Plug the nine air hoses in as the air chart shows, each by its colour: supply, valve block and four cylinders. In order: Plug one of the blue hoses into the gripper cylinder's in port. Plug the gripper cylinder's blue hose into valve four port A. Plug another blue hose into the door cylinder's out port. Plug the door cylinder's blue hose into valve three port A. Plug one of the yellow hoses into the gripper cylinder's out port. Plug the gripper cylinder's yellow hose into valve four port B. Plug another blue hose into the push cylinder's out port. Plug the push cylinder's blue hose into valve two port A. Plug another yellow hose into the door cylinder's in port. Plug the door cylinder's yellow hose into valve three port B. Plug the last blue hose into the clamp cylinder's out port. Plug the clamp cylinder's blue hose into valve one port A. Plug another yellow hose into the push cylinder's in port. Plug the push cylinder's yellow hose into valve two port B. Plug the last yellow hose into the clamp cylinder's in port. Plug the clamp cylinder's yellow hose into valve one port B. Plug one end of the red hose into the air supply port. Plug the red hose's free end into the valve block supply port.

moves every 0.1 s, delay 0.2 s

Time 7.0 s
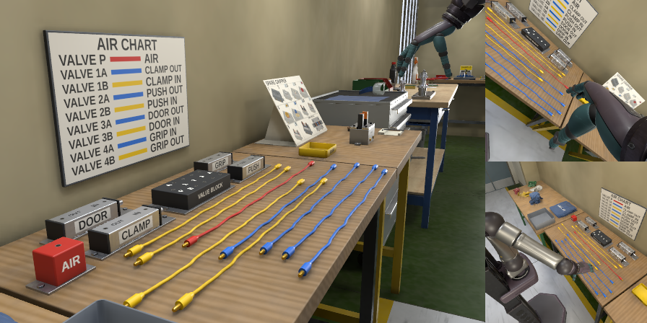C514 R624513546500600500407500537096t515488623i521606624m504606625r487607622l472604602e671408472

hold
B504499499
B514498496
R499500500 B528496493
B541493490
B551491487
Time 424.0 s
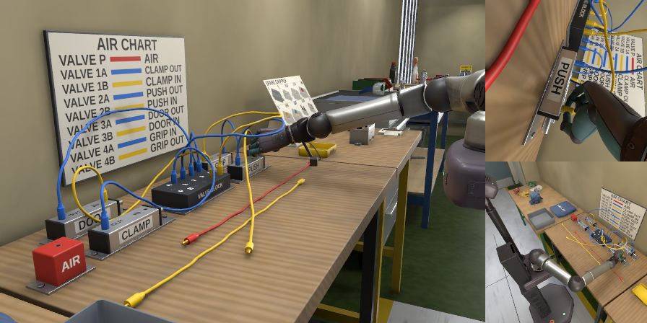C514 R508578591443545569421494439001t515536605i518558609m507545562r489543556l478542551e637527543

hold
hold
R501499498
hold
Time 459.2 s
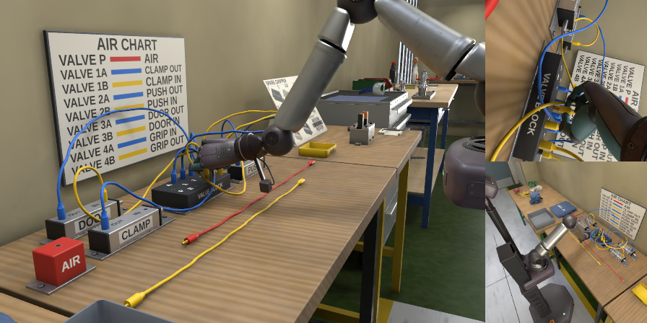C514 R475572522458545579410490458003t516533607i519557609m506545562r490543556l478542551e566472494

hold
hold
hold
hold
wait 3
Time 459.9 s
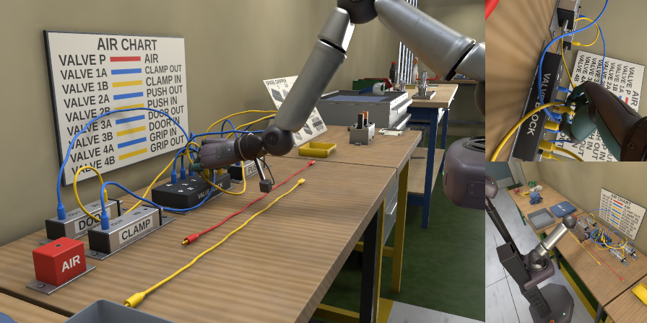C514 R475572522458545579410490458003t516533607i519557609m506545562r490543556l478542551e566472494

hold
hold
hold
hold
hold
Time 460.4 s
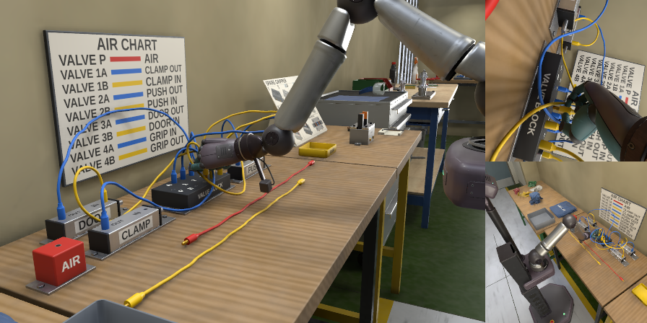C514 R475572522458545579410490458003t516533607i519557609m506545562r490543556l478542551e566472494

hold
hold
hold
hold
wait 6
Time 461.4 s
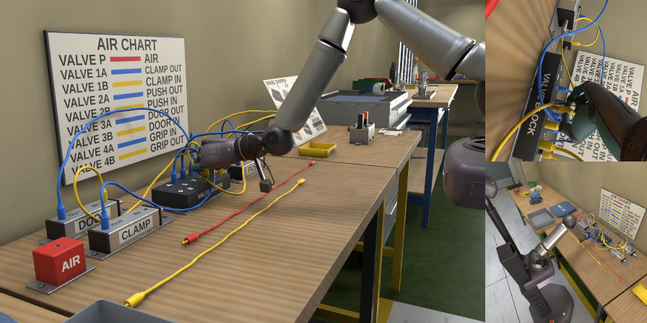C514 R475572522458545579410490458003t517533607i519557609m506545562r490543556l478542551e566472494

hold
hold
hold
hold
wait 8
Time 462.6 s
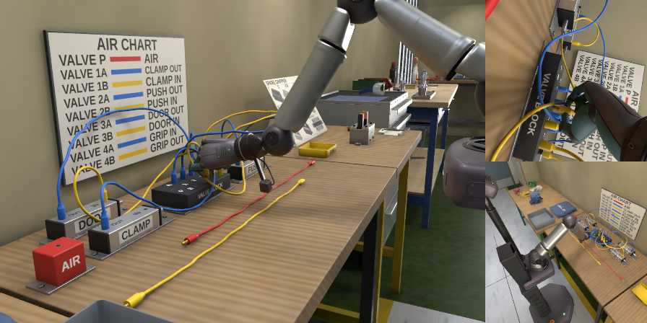C514 R475572522458545579410490458003t517533607i519557609m506545562r490543556l478542551e566472494

hold
hold
hold
hold
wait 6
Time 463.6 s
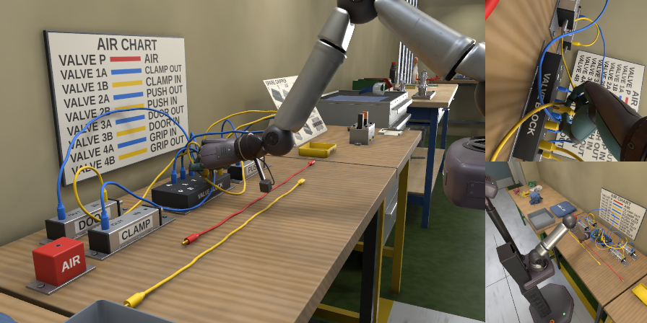C514 R475572522458545579410490458003t517533607i519557609m506545562r490543556l478542551e566472494

hold
hold
hold
hold
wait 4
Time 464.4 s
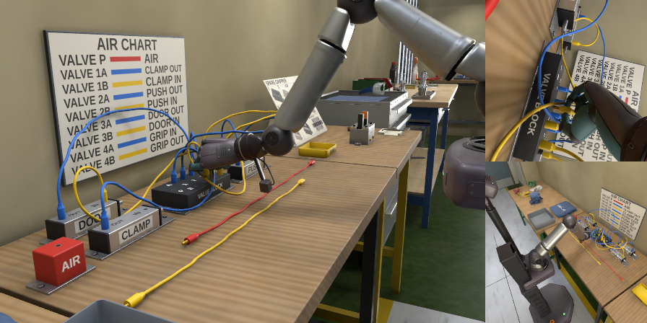C514 R475572522458545579410490458003t517533607i519557609m506545562r490543556l478542551e566472494

hold
hold
hold
hold
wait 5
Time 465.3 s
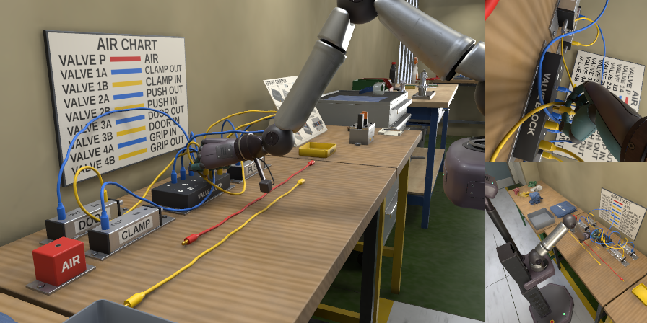C514 R475572522458545579410490458003t517533607i519557609m506545562r490543556l478542551e566472494

hold
hold
hold
hold
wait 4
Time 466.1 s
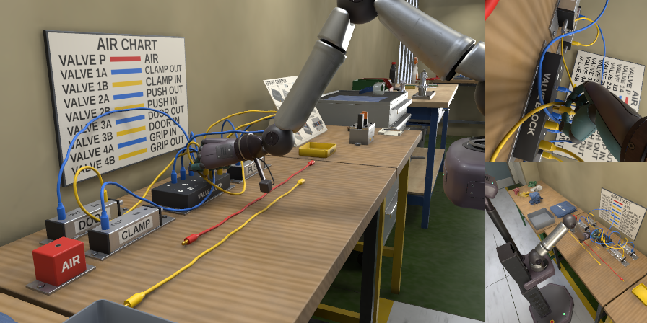C514 R475572522458545579410490458003t517533607i519557609m506545562r490543556l478542551e566472494

hold
hold
hold
hold
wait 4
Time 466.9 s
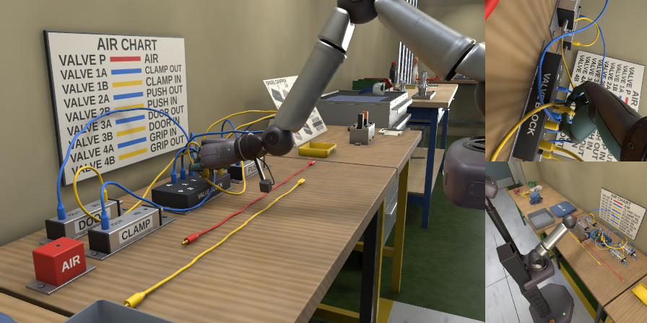C514 R475572522458545579410490458003t517533607i519557609m506545562r490543556l478542551e566472494

hold
hold
hold
hold
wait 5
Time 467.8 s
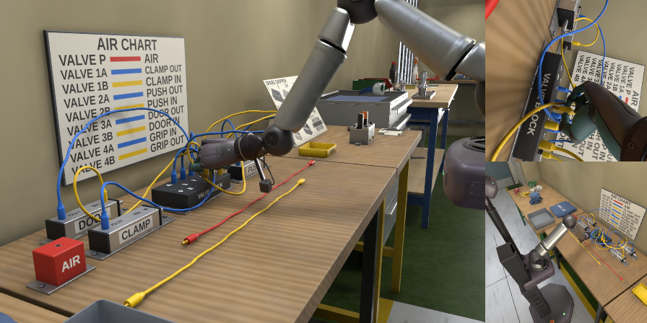C514 R475572522458545579410490458003t517533607i519557609m506545562r490543556l478542551e566472494

hold
hold
hold
hold
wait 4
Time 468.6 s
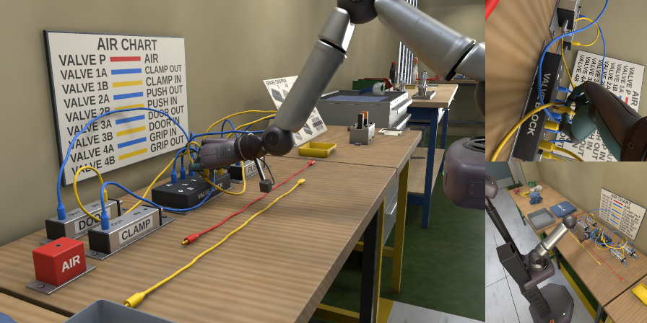C514 R475572522458545579410490458003t517533607i519557609m506545562r490543556l478542551e566472494

hold
hold
hold
hold
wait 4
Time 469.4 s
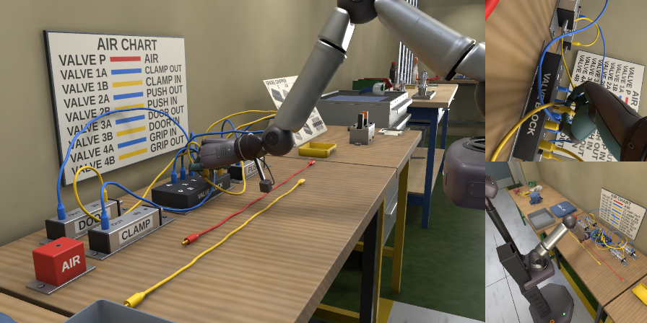C514 R475572522458545579410490458003t517533607i519557609m506545562r490543556l478542551e566472494

hold
hold
hold
hold
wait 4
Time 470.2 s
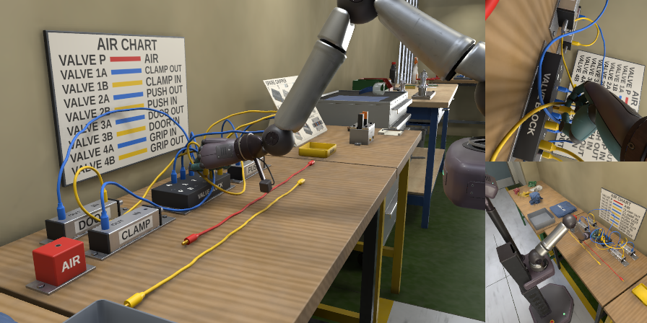C514 R475572522458545579410490458003t517533607i519557609m506545562r490543556l478542551e566472494

R500499500
R498500501
R497501501
R498502501
R499503501
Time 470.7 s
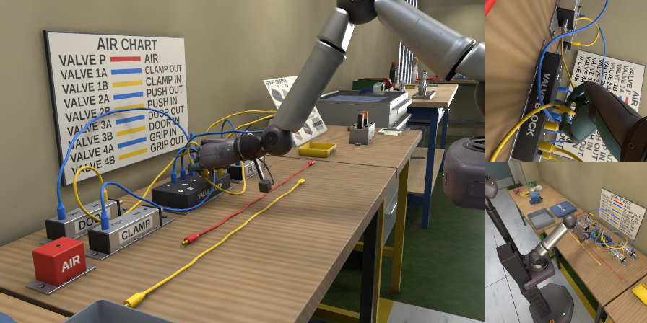C514 R474572522458545579410490458003t517533607i519557609m506545562r490543556l478542551e566472494

R500503500
R501503500
R501503500
hold
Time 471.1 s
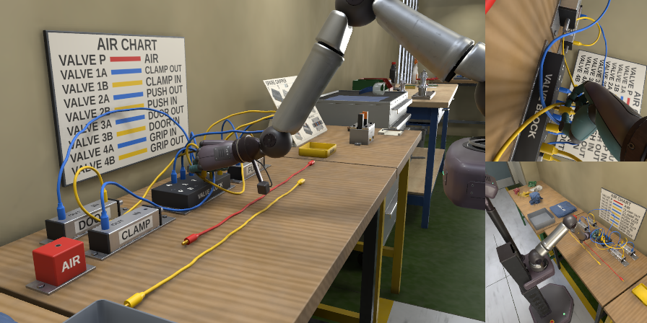C514 R473573522458545579410490458003t517533607i519557609m506545562r490543556l478542551e565473494

R501502501
R502503500
R502504501
R502505501t502511494i501490494
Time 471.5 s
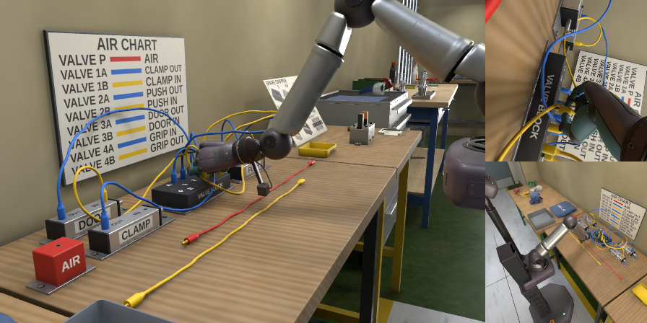C514 R473574522458545579410490458003t517533607i519557609m506545562r490543556l478542551e564474495

R502506501t503513494i502488493
R502498500t503515493i503486492
hold
hold
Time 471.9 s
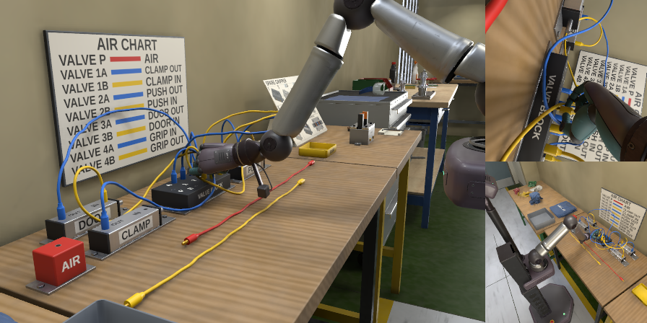C514 R473575522458545579410490458002t516534606i519557608m506545562r490543556l478542551e564475495

hold
R501499501
hold
R502501502t503513493i503487493
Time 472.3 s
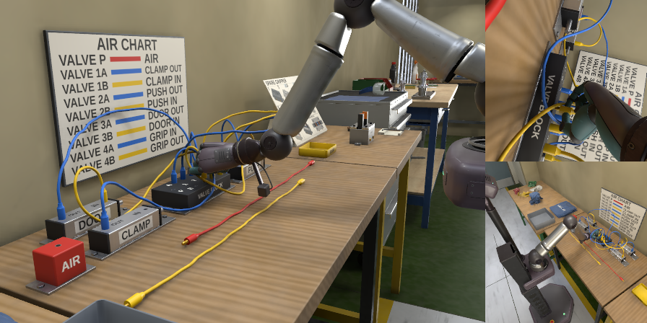C514 R473574522458545579410490458002t516534607i518557608m506545562r490543555l478542551e564474494

R504505503499500501500t503514492i503486492
R505508503
R506511503t504517491i504484490
R506512502t504519489i504481487
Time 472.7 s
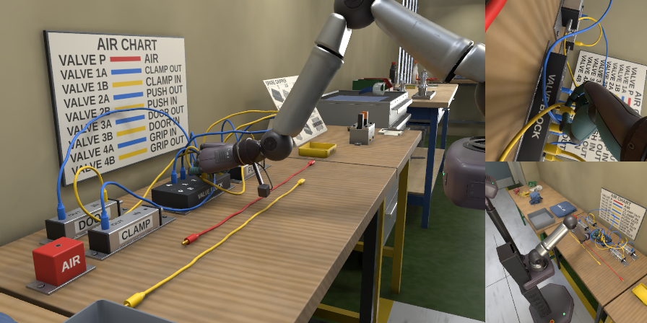C514 R474575522458545579410489458002t516534606i518557608m506545562r490543556l478542551e564475495

R505513502t504521487i505479485
R506515502t504523485i505477483
R506517502t505525483i506475481
R506515502t507525483i506474480
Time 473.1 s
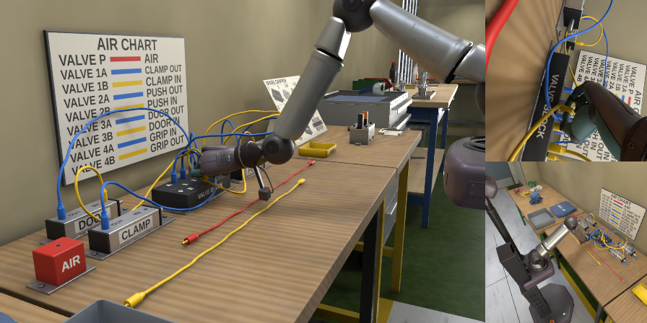C514 R474576522457545579410488458001t515535605i518558608m506545562r490543556l478542551e564476496

R506514502t508525484
R505510502
R503506501
R502502500
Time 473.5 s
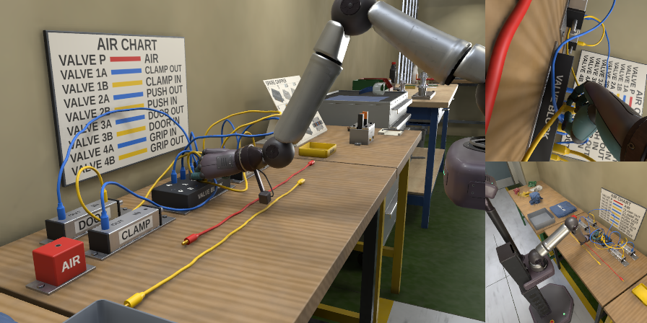C514 R474578522457544579410487458000t513537604i518559608m506545562r490543556l478542551e563478496

R501499500
R501498500
hold
hold
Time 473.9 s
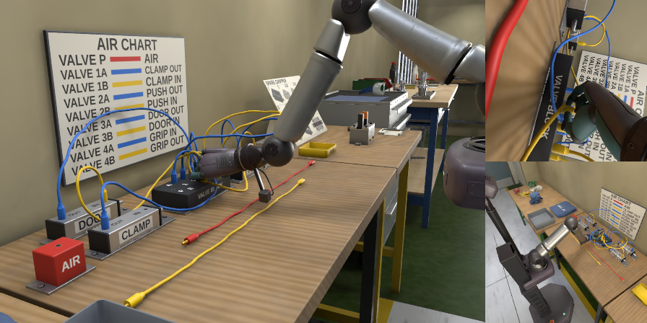C514 R474578522458546578410489458000t514537605i518559608m506545562r490543555l478542551e563477496

R501496500t507523485i506474482
R501495500t506519489i505477486m500501498r500501498l500500499
Rt505515492i504481489l500501498
R502495501t505514492i504482489l500500499
Rt505518490i505480487m500500501r500500501l501500501
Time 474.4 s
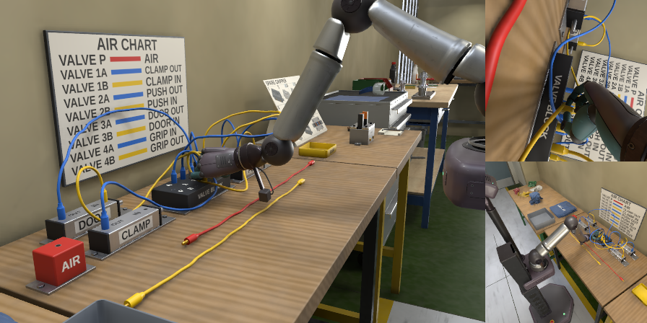C514 R474578522458546578410489458001t515536605i518558609m506545562r490544555l478542550e563477495

Rt505521487i505478484l501499501
Rt505523485i506476482
R502499500t505525483i506474480m500499501r500499500
Rl500500501
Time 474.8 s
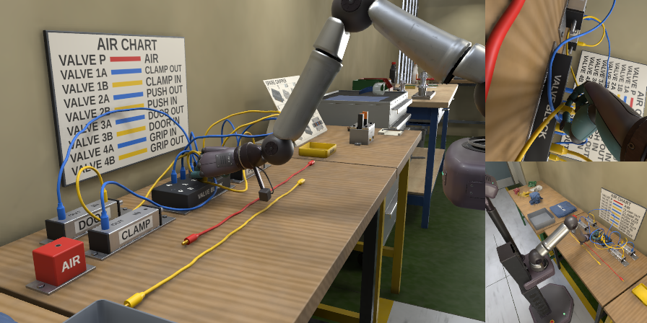C514 R474577522458545579410489458002t516535606i518558609m506546561r490544555l478542550e564476495

hold
hold
R501499500
hold
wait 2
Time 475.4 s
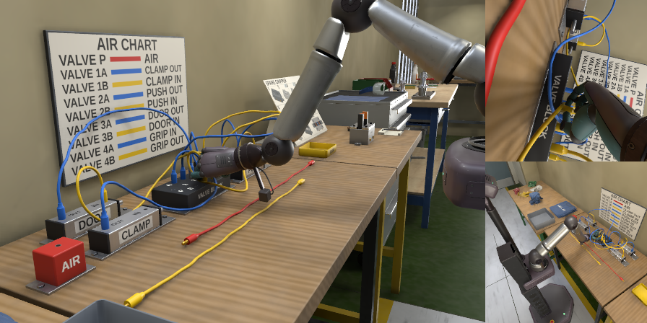C514 R474577522458545579410489458001t515536606i519558609m506545562r490543555l478542551e563476495

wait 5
Rt505523485i505476482m500500501r500500501
Rt504512494i503487490m500499505r500499504l501498502
Rt502497499i499502497m500498508r500498509l501498506
Rt502491502i499509499m500500506r500498506
Rt502490503i499510500m500500504l500499503
Rt502491502i499509501m500500502r500500503l500500502
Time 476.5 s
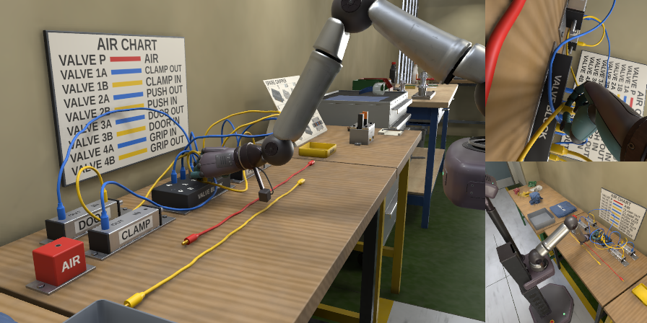C514 R474577522458545579410489458003t516534605i518560607m506543569r490541561l478540555e563476495

Rt502494500i499506500m500500504r500500503
Rr499500504l500500502
Rr499500504
hold
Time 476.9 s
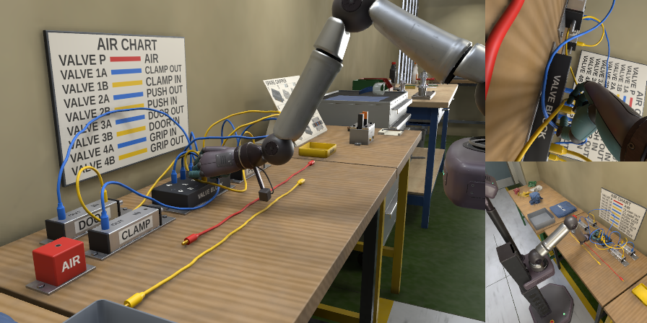C514 R474577522458545579410489458017t517525607i517569608m506543572r490540565l478540558e563476495

R503498497i500499500r500500502l501500501
R508492488t501500500
R516484478498501500500i500498501l501499501
R525476468492504500500t499502500i500498501r500500498
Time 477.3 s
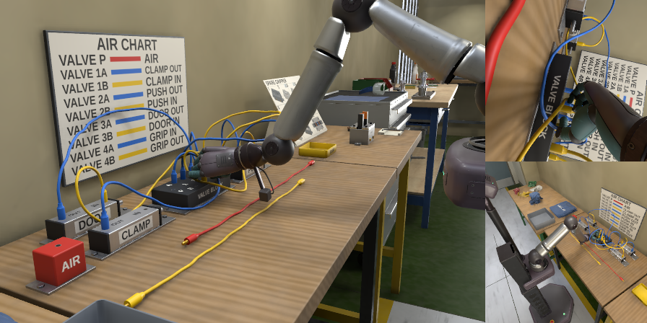C514 R474577522458545579410489458019t518524606i517571607m506544574r490540568l478540559e563476495

R529472463487506501500t499503500i500498500
R529470459482508501500
R525472456480509501500
R519474451479509500500e523469481
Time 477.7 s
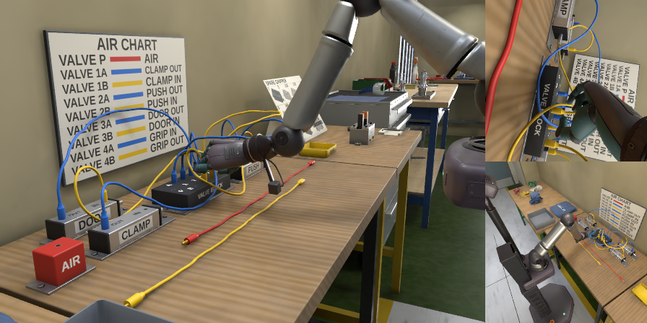C514 R481570512460551576409485462016t518525606i517568608m506544574r490540567l479539560e568467490

R513477448479509500500
R508479447479509500500
R505481446479509501500
R501483445479509501500
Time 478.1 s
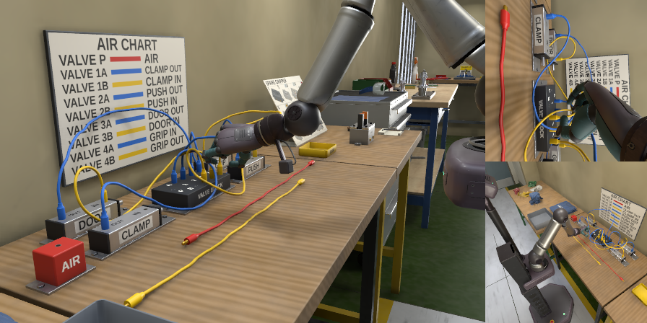C514 R489562495467568565405477477015t517526606i517568608m506544574r490540567l479539560e576455484

R496486445479509500500
R489490446479509500500e497498487
R483493447479509501500e491504491
R480496449479509501500e486509493
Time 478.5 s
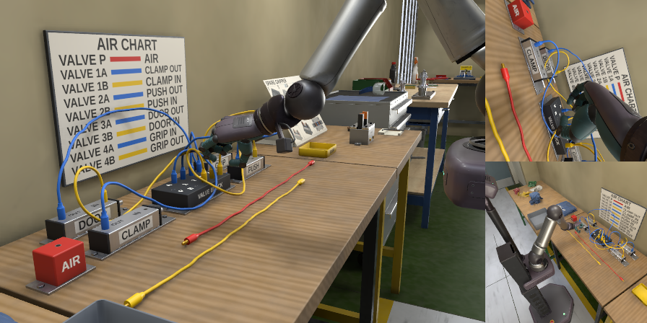C514 R489557475473583549404472494015t517526606i517568608m506544574r490540567l479539560e579450476

R478497449479509501500e483511492
R478497449479509501500e482513492
R478498449479509501500e480515493
R478499449479509501500
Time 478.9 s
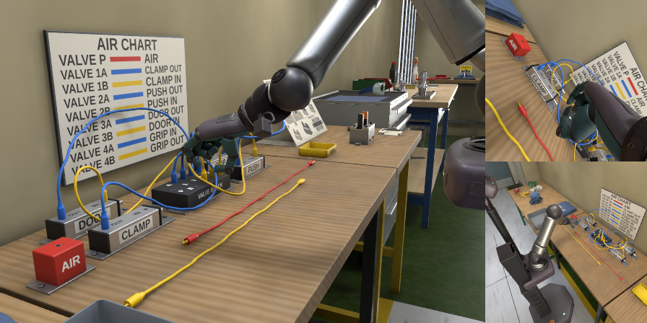C514 R482556456477593529405472512015t517526606i517568608m506544574r490540567l479539560e575452473

R478502449479509501500
R480507450479509501500
R483515452479509501500
R486524455479509501500
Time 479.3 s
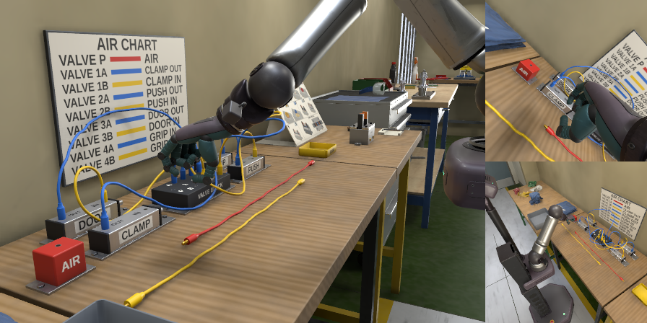C514 R474556436478597507407477530015t517526606i517568608m506544574r490540567l479539560e568458470

R489531457479509501500
R491536458479508501500
R492536461480508501500
R493534465481508501500
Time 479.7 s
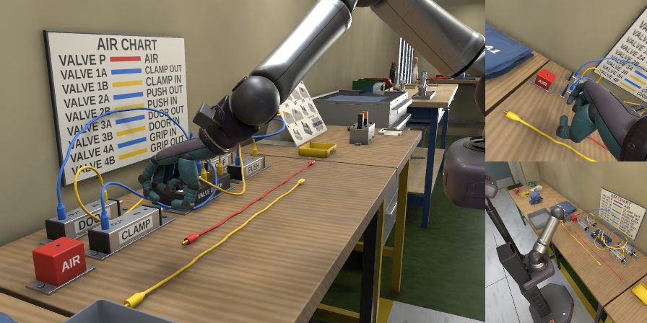C514 R467565417476595482412487546015t517526606i517568608m506544574r490540567l479539560e557470465

R494528471484507501500
R496521478488505501500
R498513486492503501500
R500506493
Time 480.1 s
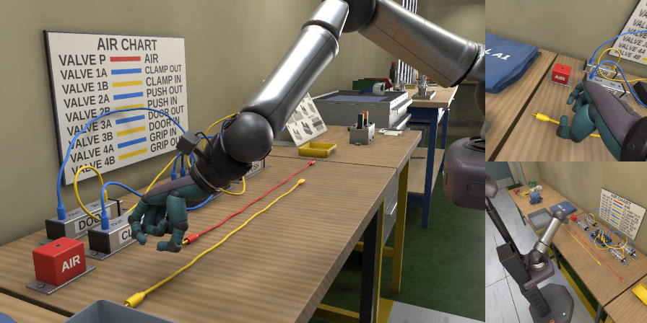C514 R464576405473590466417497555015t517526606i517568608m506544574r490540567l479539560e551479462

hold
hold
hold
R499504496500498500500
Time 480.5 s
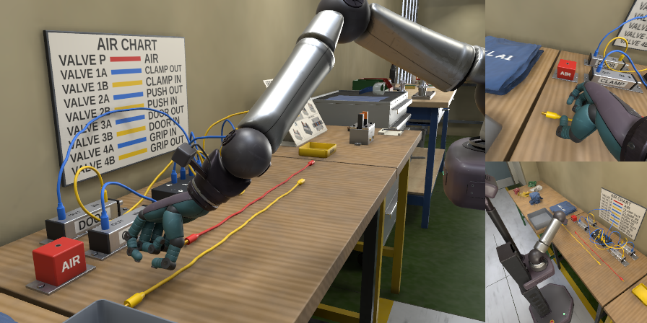C514 R463579401472587460418500558015t517526606i517568608m506544574r490540567l479539560e549483461

R496510491500496500500
R493517485500493500500
R491521482500492500500
R493522485
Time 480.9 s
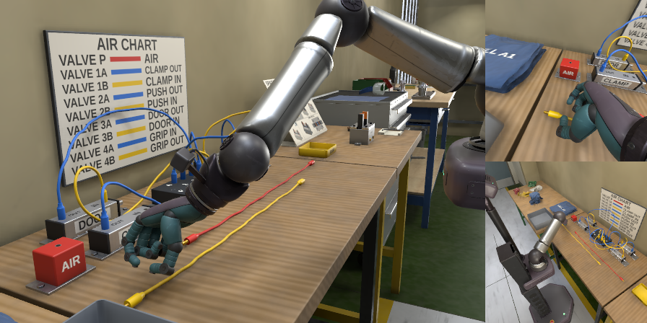C514 R462582399473587459417500555015t517526606i517568608m506544574r490540567l479539560e549484460

R496521490500496501500
R498516496
R500512498
R501506500500500500500
